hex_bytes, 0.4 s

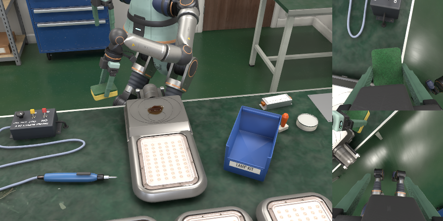R -257 638 1348, 0 100 0, -80 0 60, 80. L -248 807 1126, -31 94 -14, -42 0 91, 63. Camera 939, 0 63 78, 100 0 0

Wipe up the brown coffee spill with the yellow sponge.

8007FF8008008008000004515BE6CC898810689699
